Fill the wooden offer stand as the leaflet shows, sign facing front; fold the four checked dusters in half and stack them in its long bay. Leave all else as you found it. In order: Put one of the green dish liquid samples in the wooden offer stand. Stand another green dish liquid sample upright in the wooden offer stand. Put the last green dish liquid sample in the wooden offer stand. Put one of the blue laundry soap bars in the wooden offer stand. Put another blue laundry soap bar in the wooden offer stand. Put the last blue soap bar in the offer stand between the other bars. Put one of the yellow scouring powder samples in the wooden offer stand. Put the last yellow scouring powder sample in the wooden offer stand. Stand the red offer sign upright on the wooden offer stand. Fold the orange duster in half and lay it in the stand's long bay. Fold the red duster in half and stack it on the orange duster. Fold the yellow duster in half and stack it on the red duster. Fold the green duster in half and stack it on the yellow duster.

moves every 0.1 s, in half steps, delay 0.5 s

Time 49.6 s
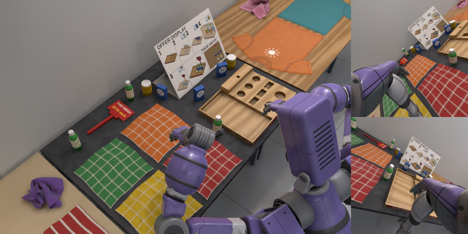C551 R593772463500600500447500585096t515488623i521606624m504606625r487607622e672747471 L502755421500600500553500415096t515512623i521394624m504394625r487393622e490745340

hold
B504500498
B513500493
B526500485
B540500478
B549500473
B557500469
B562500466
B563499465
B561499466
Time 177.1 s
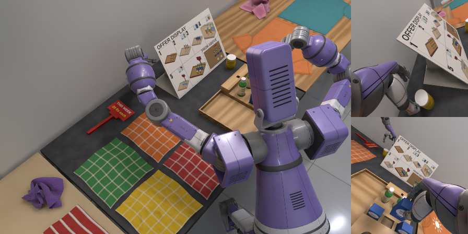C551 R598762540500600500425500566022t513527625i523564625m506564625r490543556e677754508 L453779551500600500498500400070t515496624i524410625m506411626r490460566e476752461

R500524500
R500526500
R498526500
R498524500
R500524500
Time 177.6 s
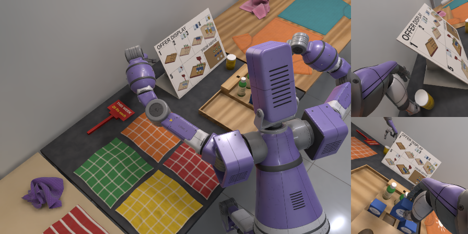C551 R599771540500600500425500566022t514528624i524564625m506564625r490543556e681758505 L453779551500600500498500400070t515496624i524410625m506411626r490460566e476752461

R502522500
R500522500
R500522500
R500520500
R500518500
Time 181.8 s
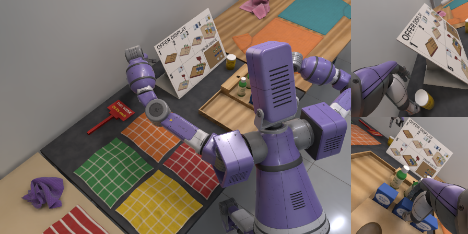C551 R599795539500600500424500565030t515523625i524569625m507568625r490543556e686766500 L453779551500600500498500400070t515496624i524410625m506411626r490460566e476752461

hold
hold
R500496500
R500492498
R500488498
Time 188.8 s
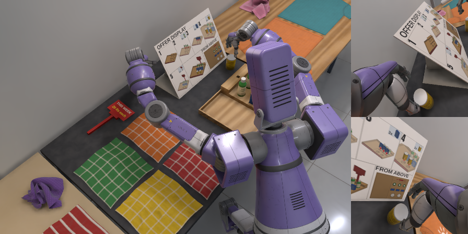C551 R566786597500600500471500596070t514504625i524590626m506589626r490540566e626756523 L453782551500600500498500400070t515496624i524410625m506411626r490460566e475754460

R502516500 L500522500
R502516500 L500522500
R500516500 L500518500
R500514500 L500518500
R500512500 L500516500
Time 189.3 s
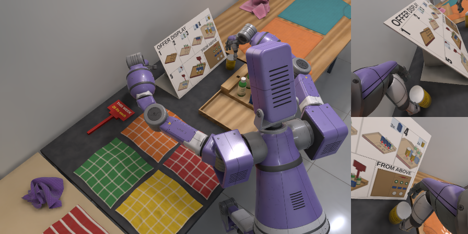C551 R566791597500600500471500596070t514504625i524590626m506589626r490540566e627758523 L453789551500600500498500400070t515496624i524410625m506411626r490460566e474757459

R500512500 L500514500
R500514500 L500514500
R500512500 L500516500
R498510500 L500514500
R498508500 L500510500
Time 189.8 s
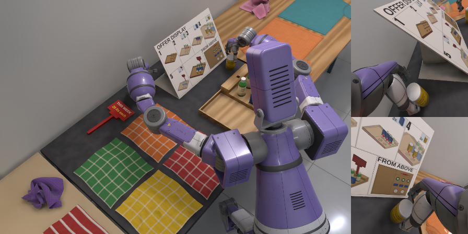C551 R566795597500600500471500596070t514504625i524590626m506589626r490540566e628760523 L453794551500600500498500400070t515496624i524410625m506411626r490460566e473760458

R500506500 L500508500
R500504500
L500502500
R500500500
hold
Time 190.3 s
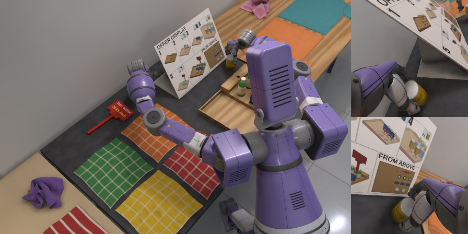C551 R566798597500600500471500596070t514504625i524590626m506589626r490540566e628762523 L453798551500600500498500400070t515496624i524410625m506411626r490460566e473762457

hold
Rt501504500i500496500m500495500 Lt500495500i500505500m500505500
hold
Ri500496500m500495500 Li500505500m500505500
Rt500504500i500496500m500495500 Lt500496500i500505500m500505500
Ri500496500m500495500 Lt500496500i500505500m500506500
Rt500504500i500496500m500495500 Lt500496500i500505500m500506499
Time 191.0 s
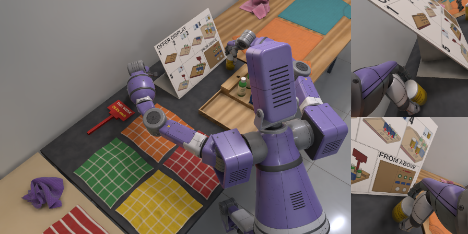C551 R566799597500600500471500596070t514504625i524589626m506589626r490540566e628762523 L453799551500600500498500400070t515496624i524411625m506411626r490460566e473762457

Rt500504500i500495500m500495500 Lt500496500i500505500m500506499
Rt500504500i500495500m500494500 Lt500496500i500505500m500506500
Rt500504500i500495500m500494500 Lt500496500i500505500
Rt500504500i500495500m500494500 Lt500501500i500505500m501500500
Rt500499500i500494500m500499500 Lt500501500i500502500m500499500
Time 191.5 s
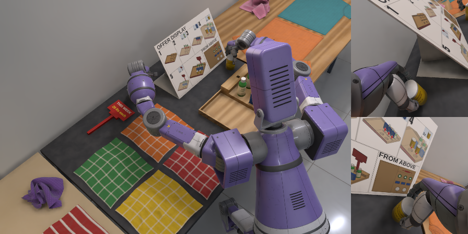C551 R566799597500600500471500596057t515510625i524583626m506581626r490540566e628762523 L453799551500600500498500400054t515489624i524419625m506420626r490460566e473762457

Ri500494500 Lt500495500i499502500m500503499
Rt500503500i500499500m500497499 Lt501488499i499503500m500506499r500500497
Rt500510499i500498499m500495498r500500499 Lt501484498i499505499m500508498
Rt501515498i499496499m500493498r500500497 Lt501486498r500500497
Rt501515498i499494499m500493498 Lt501485498i499508499m500508498r500500497
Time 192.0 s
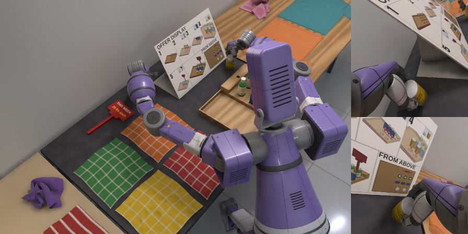C551 R566799597500600500471500596046t515514625i524575626m506574626r490540566e628762523 L453799551500600500498500400047t515487625i524425626m507425626r490460566e473762457

Rt501515498i499493499m500492498r500500497
Rr500500497 Lr500500497
hold
Rr500500497 Lr500499497
hold
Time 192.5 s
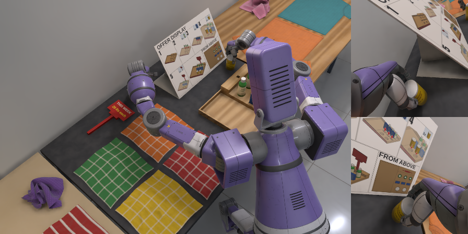C551 R566799597500600500471500596044t515515624i524574625m506573625r490540564e628762523 L453799551500600500498500400044t515484625i524426625m506426625r490460563e473762457

R500498500r500501497
R500496500 Lr500499498
R500490500
R500484500r500501498
R500478498
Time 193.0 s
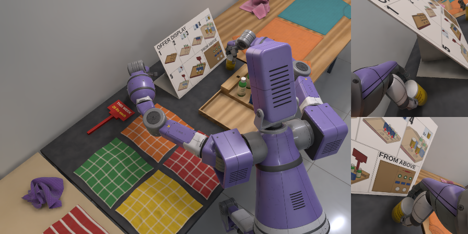C551 R566799597500600500471500596043t516515625i524573626m507573625r490540560e628762523 L453799551500600500498500400043t515485625i524426626m507426625r490459559e473762457

R500474498
R502470500
R500468500
R500468498
R503468496
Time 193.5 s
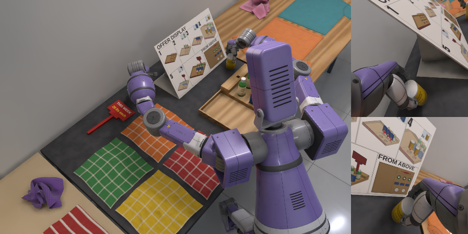C551 R566797597500600500471500596043t516515625i524573626m507573625r490542557e628762523 L453799551500600500498500400043t515485625i524426626m507426625r490458556e473762457

R505464497
R505460495
R506456491500498500500
R509450488
R511448488500498500500
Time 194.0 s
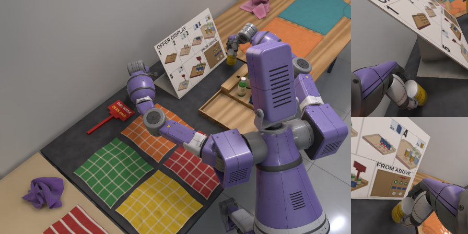C551 R566789596500600500471500596043t516515625i524573626m507573625r490542556e628758523 L453799551500600500498500400043t515485625i524426626m507426625r490458556e473762457

R511446486
R512446482500498500500
R514448482500496500500
R519454479498496500500 Lt500485498i500507499r500499500
R522462474498496500500
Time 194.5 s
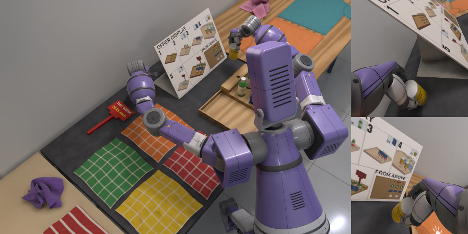C551 R568777594500600500470500595043t516515625i524573626m507573625r490542556e629752523 L453799551500600500498500400043t515485625i524426626m507426625r490458556e473762457

R527470467500496500500
R532480462500496500500
R537488459500494500500
R540492455498494500500
R540494453498494500500
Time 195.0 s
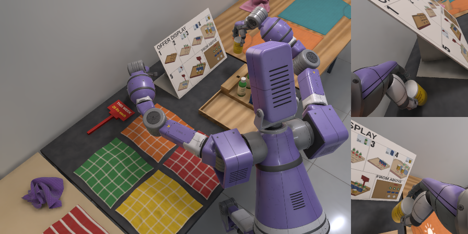C551 R572765590500600500468500595043t516515625i524573626m507573625r490542556e632746522 L453799551500600500498500400043t515485625i524426626m507426625r490458556e473762457

R540496453498494500500
R541496451498494500500
R541494451500494500500
R541494451500494500500
R540494453498494500500
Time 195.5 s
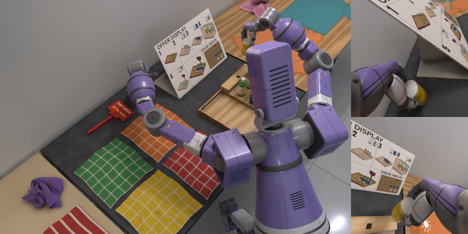C551 R582759578500600500463500593043t516515625i524573626m507573625r490542556e646746520 L453799551500600500498500400043t514485625i524426626m507426625r490457556e473762457

R540494455498494500500
R540496453498494500500
R540496453498494500500
R538500457498492500500
R537504459498492500500
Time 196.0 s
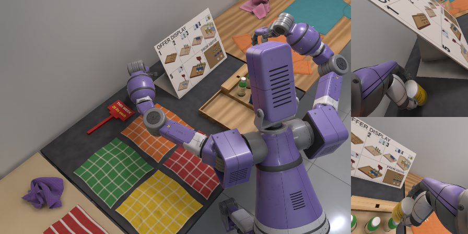C551 R593758565500600501458499591043t516515625i524573626m507573625r490542556e661748516 L453799551500600500498500400043t514485625i525426626m507426625r490457556e473762457

R536508463498494500500 Lt502485498
R536512463500494500500
R534516466500492500500
R531518468498492500500
R531520470498492500500
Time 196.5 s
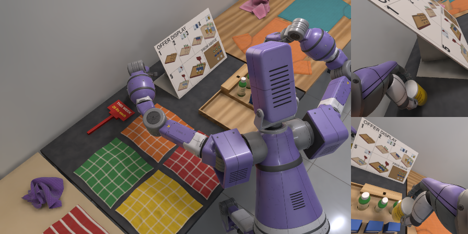C551 R603758553500600500453500588043t516515625i524573626m507573625r490542556e674750509 L453799551500600500498500400043t514485625i525426626m507426625r490457556e473762457

R530522472500492500500
R528522473500492500500
R525524477500492500500
R520530482498494500500
R515532489498494500500
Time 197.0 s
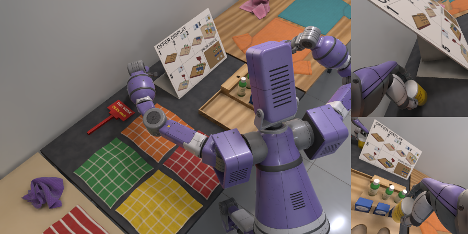C551 R613762543500600500446500584043t516515625i524573626m507573625r490542556e685753501 L453799551500600500498500400043t515485625i525426626m507426625r490457556e473762457

R508536491500492502500
R505538495500492502500
R503536496500494500500
R500534498500494500500
R500534500
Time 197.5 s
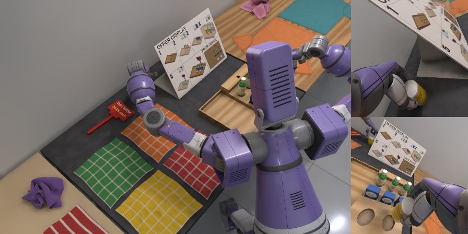C551 R620769536500600500441500580043t516515625i524573626m507573625r490542556e694757491 L453799551500600500498500400043t515485625i525426626m507426625r490457556e473762457

R502530500500498500500
R502526500500498500500
R500522498
R500520500
R500518500
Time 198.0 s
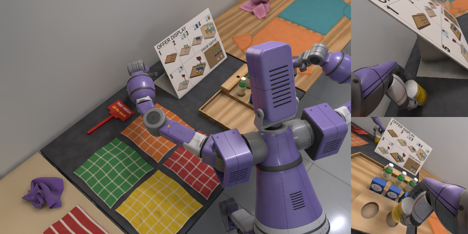C551 R621778535500600500436500577043t516515625i524573626m507573625r490542556e698759485 L453799551500600500498500400043t515485625i525426626m507426625r490457556e473762457

R500516500
R500510500
R500506500
R500504500
hold
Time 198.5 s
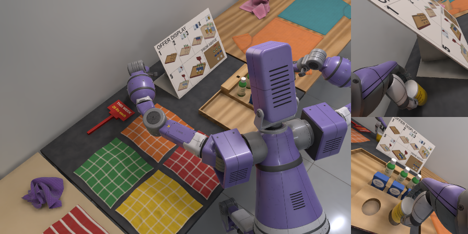C551 R621786535500600500435500576043t516515625i524573626m507573625r490542556e700760482 L453799551500600500498500400043t515485625i525426626m507426625r490457556e473762457

hold
hold
R500500500
R500502500
R500506500
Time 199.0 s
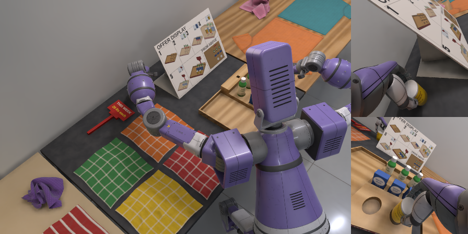C551 R621789535500600500435500576043t516515625i524573626m507573625r490542556e700760481 L453799551500600500498500400043t515485625i525426626m507426625r490457556e473762457

R502508500
R502510500
R500512500
R500514500
R500514500
R500514500
R500512500
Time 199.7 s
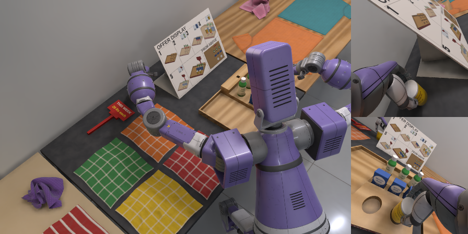C551 R621790535500600500435500576043t516515625i524573626m507573625r490542556e700760481 L453799551500600500498500400043t515485625i525426626m507426625r490457556e473762457

R500512500
R500512500
R500512500
R500510500 Li499507498m499507499
R500506500
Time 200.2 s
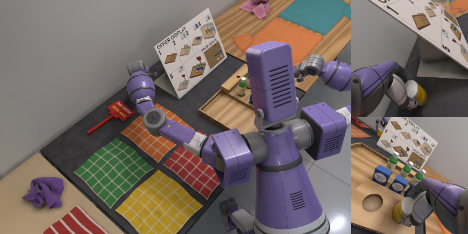C551 R621794535500600500435500576043t516515625i524573626m507573625r490542556e701761480 L453799551500600500498500400043t515485625i525426626m507426625r490457556e473762457

hold
R500502500
hold
hold
Rt500507499i500497499m500496499
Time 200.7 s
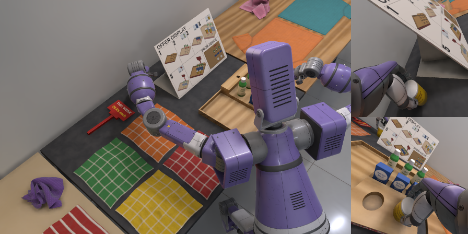C551 R621797536500600500435500576043t516515625i524573626m507573625r490542556e701761479 L453799551500600500498500400043t515485625i524426625m506427626r490457556e473762457

Rt500499500i500499500m500499500
Ri500501500m500501500
Rt500499500i500502500m500502500
Rt500499500i500503500m500503500
Rt500498500i500503500m500503500
Rt500493500i500510500m500510500r500499504
Rt500494500r500499505
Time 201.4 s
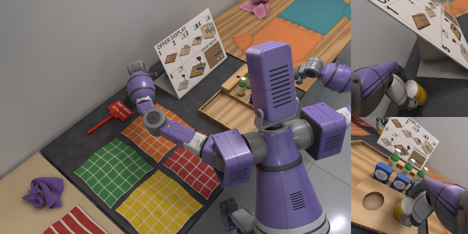C551 R621797536500600500435500576045t516513624i524574625m507573625r490542556e701761479 L453799551500600500498500400043t515485625i524426625m506427626r490457556e473762457

Rt500498500r500499505
Rr500499506
hold
Rr500500504
hold
Rr500500501
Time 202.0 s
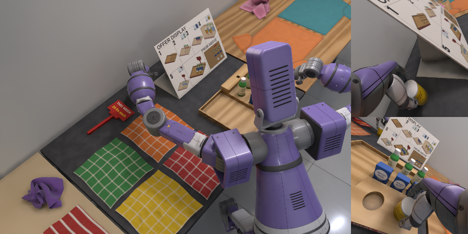C551 R621798536500600500435500576062t515507625i524584626m507584625r490541560e701761479 L453799551500600500498500400043t515485625i524426625m506427626r490457556e473762457

hold
L500500500
R500496500 L500498500t500485498
R500490500 L500492500
R500484500 L500486498
R500480498 L501480496
R500474498 L501474494
R500470500 L501470494
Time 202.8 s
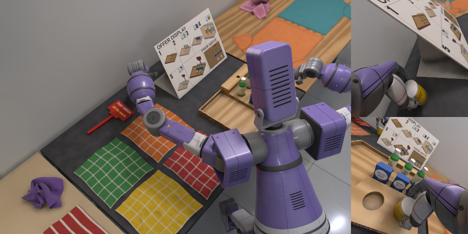C551 R621798536500600500435500576062t515508625i524585625m507585625r490540566e701761479 L453799551500600500498500400043t515485625i524426625m506427626r490457556e473762457

R502468500 L499468496
R502466502 L499470496
R503464505500502500500 L501470494
R503462507500504500500 L504472491
R504462511500504500500 L507474485
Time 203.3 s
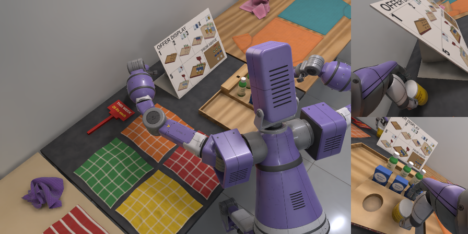C551 R621794535500600500435500576062t515508625i524585625m507585625r490540566e701760480 L453796550500600500498500400043t515485625i524426625m506426626r490457556e472761457

R505458515500506500500 L510474480
R504456519500508500500 L516476473
R504458521500508500500e485488523 L521478466e480492459
R505458524500508498500 L525480458
R506462528500510498500 L528480455
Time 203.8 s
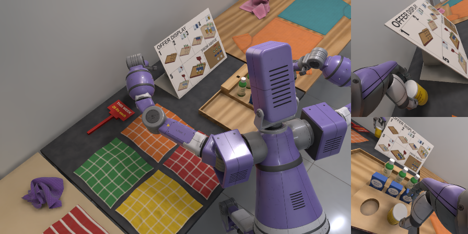C551 R622784536499600500436500576062t515508625i524585625m507585625r490540566e699760483 L454788549500600500498500400043t515485625i524426625m506426626r490457556e472758456

R506468532500510500500 L530480453
R504472538500510500500 L530480453
R504478542500510500500 L530480453
R505482546502512500500 L530480453
R505482546502512500500 L532482455
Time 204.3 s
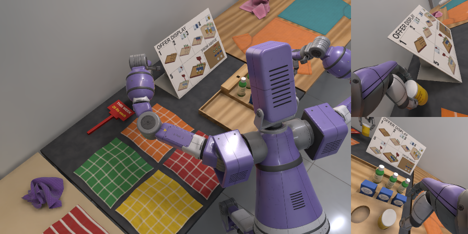C551 R623772542500600500441500581062t515508625i524585625m507585625r490540566e695758489 L459781540500600501498501400043t515485625i524426625m506426626r490457556e467756446

R503484546500510498500 L538484457
R503484546500510498500 L543486460
R504486540500510500500 L550488465e495492476
R504486531502508500500 L559492471498502500500e497490483
R503490525502506500500 L564492475
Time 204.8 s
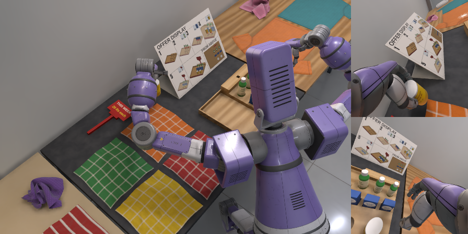C551 R624764552499600500450500586062t515508625i524585625m507585625r490540566e690756496 L467776527499600501498501400043t515485625i524426625m506426626r490457556e463756434

R501494516 L570494476
R500498508500502500500 L572496478500502498500
L574496478500504498500
L572496478
L574496478498502500500
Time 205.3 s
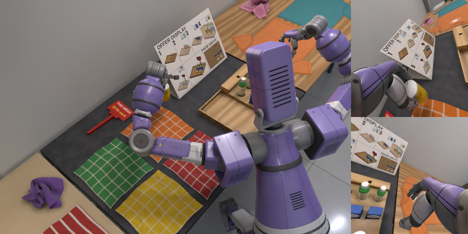C551 R625760563500600500458500591062t515508625i524585625m507585625r490540566e683755503 L480773517499600500497500400043t515485625i524426625m506426626r490457556e462755427

L572496478498502500500
L574496478500504500500e506486522
L574496477e507482524
L572496478498502498500e510482531
L574496478498502498500e513482537
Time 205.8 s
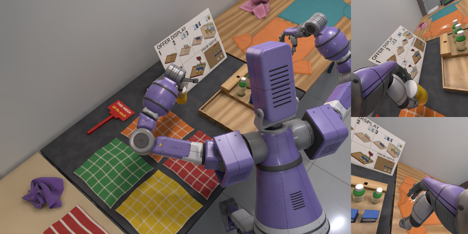C551 R625759566500600500459500591062t515508625i524585625m507585625r490540566e682754504 L499771511500600501495501400043t515485625i524426625m506426626r490457556e462754428

L574496478500504500500e514480540
L572496478
L572496478
L572496478498502500500
L574496478t500486498m501508498
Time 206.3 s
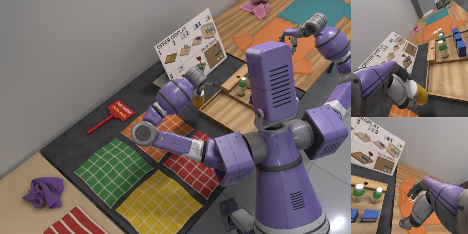C551 R626759566500600500459500591062t515508625i524585625m507585625r490540566e682754504 L519771505500600500493500400043t515485625i524426625m506426626r490457556e464750435

L572496480500504500500
L568498486
L567498491e545466550
L563500501e549470549
L560500508e548474545
